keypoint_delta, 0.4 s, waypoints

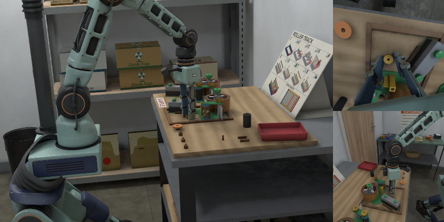R 53 574 1745, 1 100 0, -50 0 87, 31. Base. Camera 614, -2 31 95, 100 5 0

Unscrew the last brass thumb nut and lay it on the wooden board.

R500492500502500496498500504 B500500500
